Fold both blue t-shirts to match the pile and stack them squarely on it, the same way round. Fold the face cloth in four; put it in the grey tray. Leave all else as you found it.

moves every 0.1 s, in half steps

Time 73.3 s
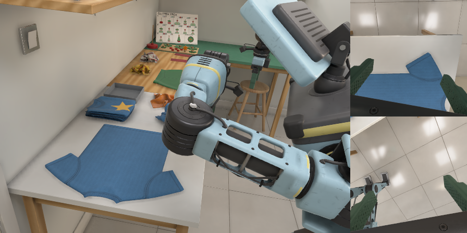C529 R599615540500600500541500591110e670586533 L531618443500600499460499409110e507575371

hold
R486496500503498509500
R464490498507496521500
R452486497509494532500
R448484496509492534500
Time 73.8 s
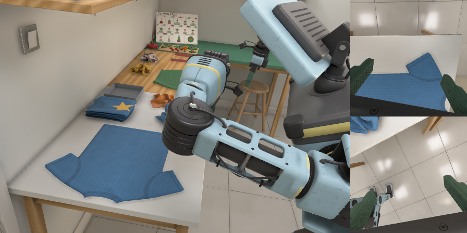C529 R591612540483598505538502593110e671586532 L531618443500600499460499409110e507575371

R448482496509492534500
R446482496511492534500
R446482496511492534500
R448482496509492534500
R448482496509492534500
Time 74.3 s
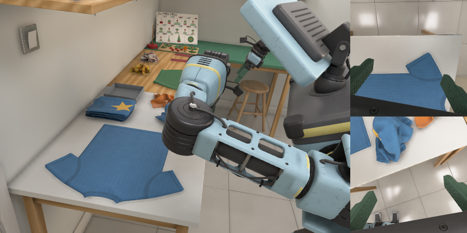C529 R577608539454588512530503595110e673587531 L531618443500600499460499409110e507575371

R448482496509492536500
R448480496509492536500
R448480494509492534500
R448478494511494534500
R448478496511494534500
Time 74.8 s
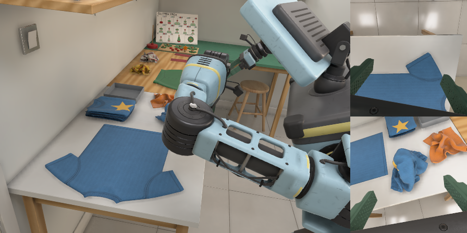C529 R562602538428568515522502597110e675588530 L531618443500600499460499409110e507575371

R450478494509492534500
R450478494509492534500
R464482497508494526500
R484492498504498513500
hold
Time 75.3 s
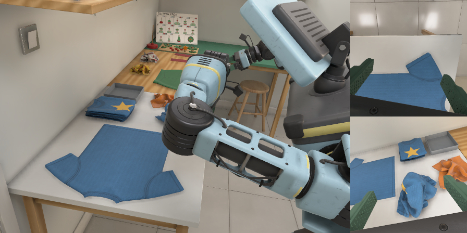C529 R554598537415550515517500598110e675589530 L531618443500600499460499409110e507575371

hold
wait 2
L504500501500500498500
L510500502503498494500
L517502505505496491500e497498495
L523502506506496487500e497496493
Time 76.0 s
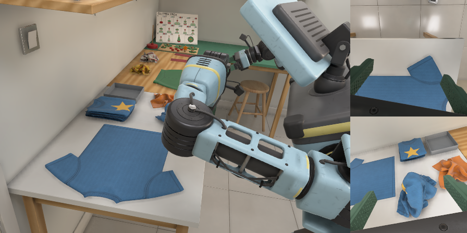C529 R554598537415550515518500598110e675589530 L533618443503600501461503408110e507575370

L531500507507494483500e497500493
L537498510508492477500e497502493
L543494511510490473500e496502489
L549492510510488471500e494502485
L555488510511486467500e494504485
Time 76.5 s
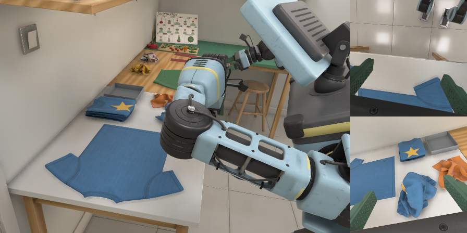C529 R554598537415550515518500598110e675589530 L543617446524597510471517406110e506575368

L561480513510484461500e494504485
L562472516511480457500e494506485
L562466516509476453500e493508481
L563456514508474451500e493504479
L560448515504472446500e493502477
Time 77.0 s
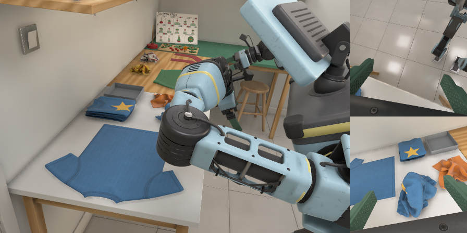C529 R554598537415550515518500598110e675589530 L560609450556579526500532405110e505576363

L554440518503470444500e493504477
L546432519499466439500e493508477
L535424520496464435500e492512472
L523418522494462432500e494510475
L508418526490460432500e494506473
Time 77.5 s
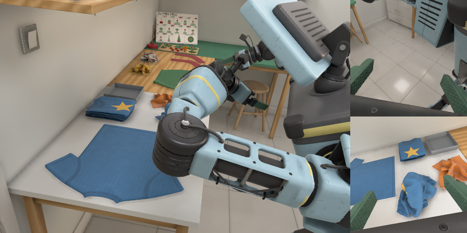C529 R554598537415550515518500598110e675589530 L571593454577545545541520411110e503578357

L494420527487458429500e494506471
L477424529483456427500e494510471
L461434528477456424500e494512471
L445448526475454423500e496510471
L431462526471452423500e497508469
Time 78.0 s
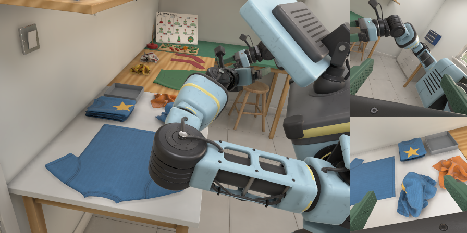C529 R554598537415550515518500598110e675589530 L566573462569504573569467436110e502579349

L422482522469452424500e497506469
L412504517465454424500e498508471
L410524508463452425500
L411544500461452427500
L415560489458452431500e500504472
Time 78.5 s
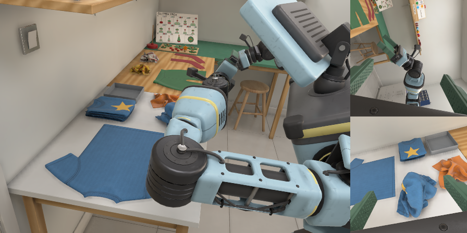C529 R554598537415550515518500598110e675589530 L541574466523498597537408490110e501581341

L423578476455452434500e501502470
L433592463453452436500e502502474
L443600451453452440500e502500474
L457606439450454444500e502502476
L469606426449456450500
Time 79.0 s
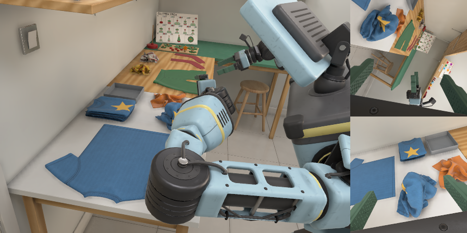C529 R554598537415550515518500598110e675589530 L524599455490538592474410534110e501582333

L483602416450460454500
L494596408450462458500e504500476
L505586404449464462500e503504482
L513576401450468468500
L519566402454470473500
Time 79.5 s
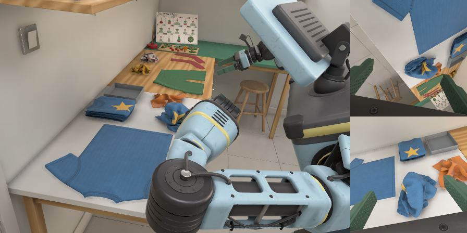C529 R554598537415550515518500598110e675589530 L523623431485579559431449551110e502582327

L521554404455474475500
L523546406457478477500
L524534413460480482500e502502486
L524526421464482486500e500508490
L523518429468486487500
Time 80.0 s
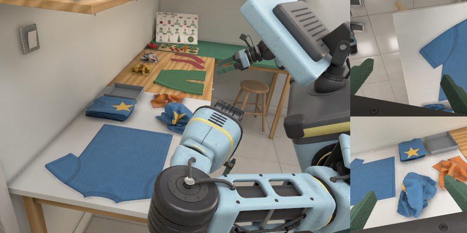C529 R554598537415550515518500598110e675589530 L529635406493597523413482547110e503582322

L520512438471490490500
L516508448477492492500
L513506457481492493500
L511504467484494496500
L508502477490496497500
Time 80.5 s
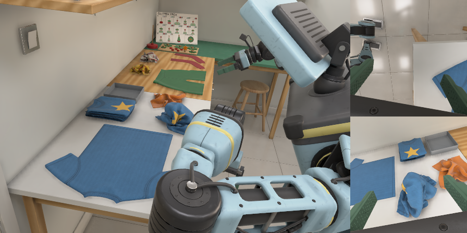C529 R554598537415550515518500598110e675589530 L534637393499600502409498542110e504582320

L504502486494500497500
hold
L500500500
hold
hold
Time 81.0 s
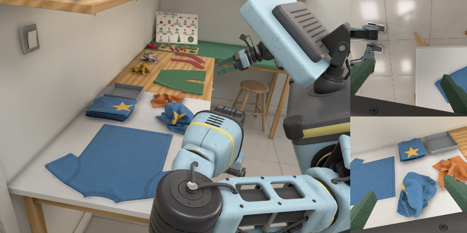C529 R554598537415550515518500598110e675589530 L534637391500600500409500542110e504582320

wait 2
R502502500
R502502502
R504504503498500498500
R505506505
R505506505498502498500
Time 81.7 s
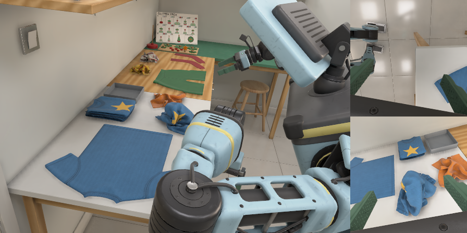C529 R555599537415551515518500598110e676589530 L534637391500600500409500542110e504582320

R505508505
R507510505498502498500e505510497 Le502500500
R509512505498502498500e504512499
R509512505496502497500e507512497 Le502500500
R509514505496502497500e507512495
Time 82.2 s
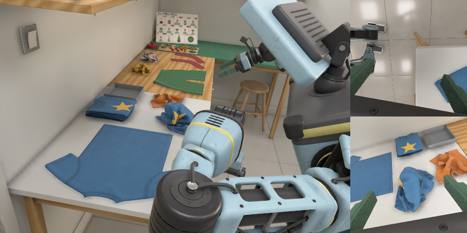C529 R557602539417553516520502598110e677591529 L534637391500600500409500542110e504582320

R511514506496502497500e505512495
R511520506497502495500e507516495
R510518503494502497500e503516496
R510520503494502497500e507518495
R510524502494500497500e505522495
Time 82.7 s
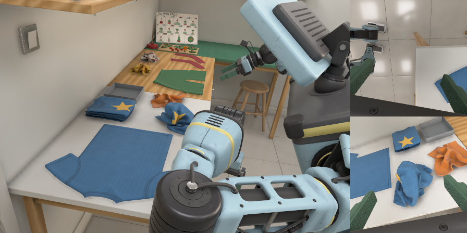C529 R560607540418556515522506597110e679595528 L534637391500600500409500542110e504582320

R510522500494500497500e505522495
R509526497492500497500e499524496
R507526495490498497500e499528496
R503526492490498497500e496528497
R502528490492498497500e494528497
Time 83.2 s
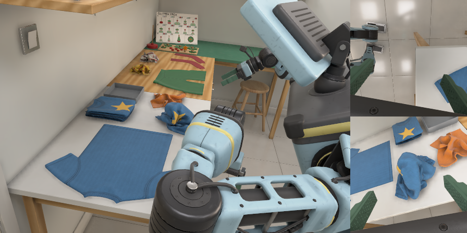C529 R561614538420559509521513597110e679602527 L534637391500600500409500542110e504582320

R500530486490496497500e494530497
R497528481490494497500e490530498
R493530479490492497500e486534500
R490528474490492497500e484534500
R488528470490490497500e484534500
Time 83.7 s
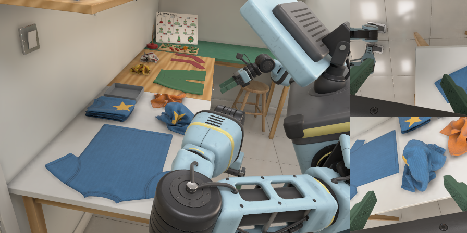C529 R560622532422562499515521597110e676611526 L534637391500600500409500542110e504582320

R485526463490488498500e476532500
R482526459488486498500e476538500
R479522454490484498500e469536501
R475520452492484499500e465532503
R474518445492482497500e459528506
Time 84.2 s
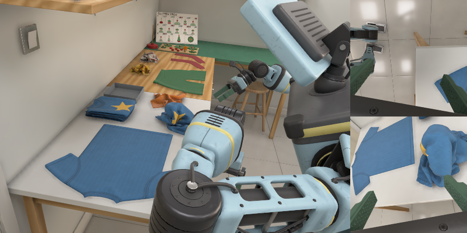C529 R554628522423562484504529596110e669620527 L534637391500600500409500542110e504582320

R474516443492480497500e459528506
R473512439494478499500e455526505
R472508435494476499500e453522505
R474506433496474497500e448518506
R474504431498474498500e446516506
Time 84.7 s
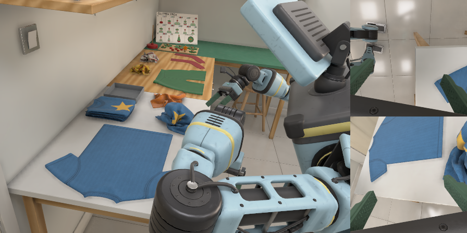C529 R546631503431563464482534592110e656626529 L534637391500600500409500542110e504582320

R476504430500474498500e444512508
R479500428502472498500e442506507
R483500429502472498500e442502507
R484498431504470499500e440496507
R488500433507470497500e440492507
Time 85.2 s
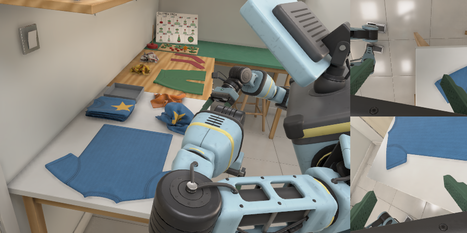C529 R541631484444565449459532585110e640628531 L534637391500600500409500542110e504582320

R492498436509472497500e440484507
R496500437511472496500e440482507
R499500441513472496500e441478505
R500500447515472496500e444474506
R503502454515472496500e447472504
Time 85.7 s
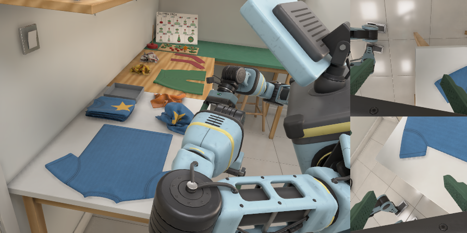C529 R540631468461573444439524575110e625622532 L534637391500600500409500542110e504582320

R504504458517474497500e449466504
R508506463517476495500e451462503
R509506469519476495500e455460503
R510506475519478495500e457458502
R511508481521480495500e460458500
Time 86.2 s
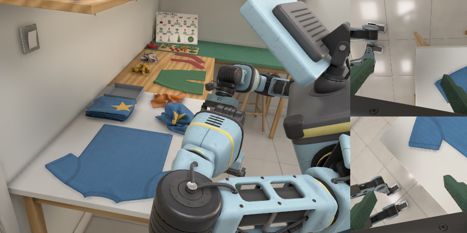C529 R542633459476584451424516563110e612612533 L534637391500600500409500542110e504582320

R512508486521480495500e464456498
R513508492521482493500e466458497
R513508496521484493500e470456497
R512508500521484495500e474454498
R509506505521486495500e476454496
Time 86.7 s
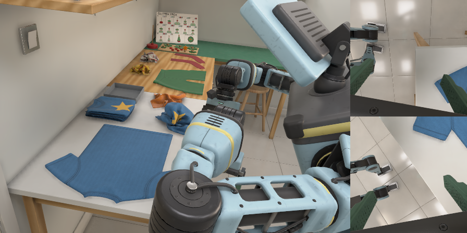C529 R545635457488593466415508553110e603601533 L534637391500600500409500542110e504582320

R509506509521488495500e480458497
R508506511519490495500e483458495
R510506514519490495500e488460498
R510504516517492495500e487462494
R508502515517494495500e487466494
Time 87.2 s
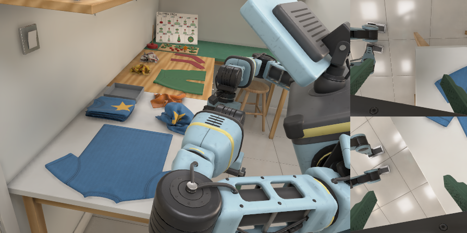C529 R547637461495598482411504546110e599590531 L534637391500600500409500542110e504582320

R505502517517494497500e491466495
R505500517515494496500e493470495
R505500517513496496500e495470495
R506502515513498496500e493478495
R504500513510498498500e495480495
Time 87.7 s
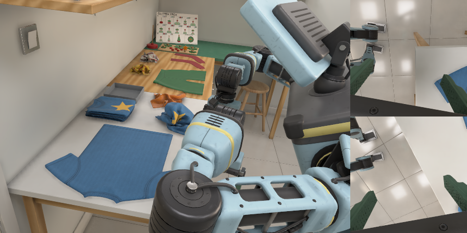C529 R549637465499600495410501543110e597582530 L534637391500600500409500542110e504582320

R504500511509498497500e498482498
R502496510506498499500e499480496
R501500508506498499500e498486498
R501502506e498492498
hold
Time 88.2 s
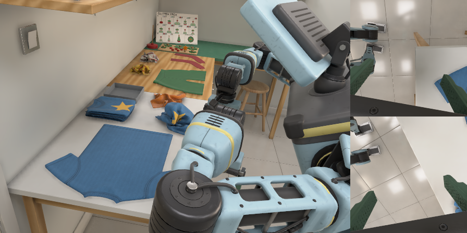C529 R549637467500600500409500541110e596578529 L534637391500600500409500542110e504582320

R502500502
hold
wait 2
B501499501
B503496503
B507491506
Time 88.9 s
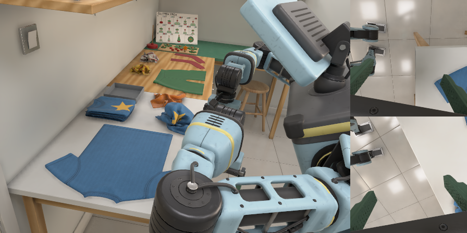C529 R549637468500600500409500541110e596578530 L534637391500600500409500541110e504582320

B512485510
B517480514
B521475518
B524471521
B526468523
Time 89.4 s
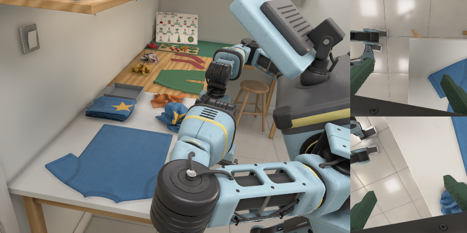C529 R541637478500600500407500536110e584578542 L530637400500600500407500536110e504582328

B528466524
B530465525
B531464526
B530465526
B529466525
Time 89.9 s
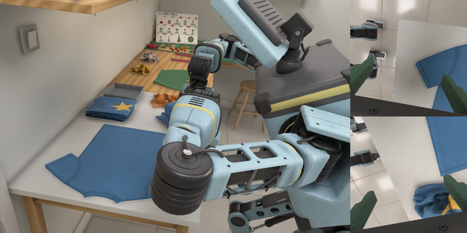C529 R526637493500600499404500527110e563578561 L522637415500600500404500527110e503582340

B527468523
B524470521
R500500498502500500500 B521474519
B518478516
R500498498 B514483512
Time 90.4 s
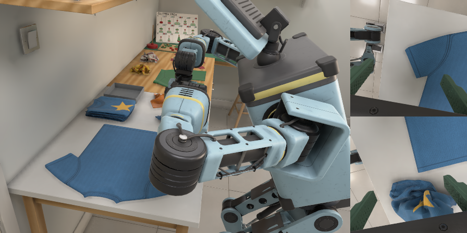C529 R513637504500600500402500519110e544578575 L515637426500600500402500520110e502582350

B510488508
B505494504
hold
hold
R496526501500500500481 L498526498500500500481
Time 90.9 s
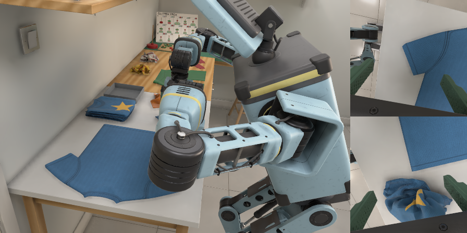C529 R510637506500600500402500518110e540578577 L513637428500600500402500518110e502582352

R491554507500500500462 L496554501500500500462
R489566508 L494566501
R489562508500500500462 L494564501500500500465
R489562506 L496562499
R489562506500500500472e496526497 L496562501500498500475
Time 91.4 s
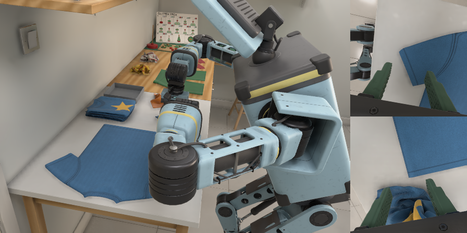C529 R507653508500600500402500518054e539586578 L512653428500600500402500518054e501591352

R489564506 L496564501
R489560506 L496562499
R493550503 L498552500502500502500e501524504
R498540502 L500540500
R500536500 L500534500
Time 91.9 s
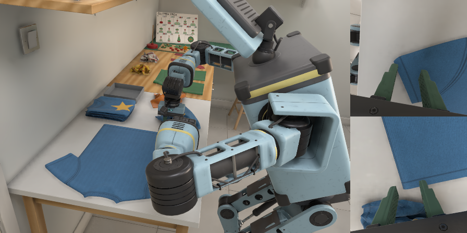C529 R505667509500600501402500517035e538593577 L511668428500600500402500517036e501599353

R500534500 L500532500
R500522500 L500522500
hold
hold
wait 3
L498498502
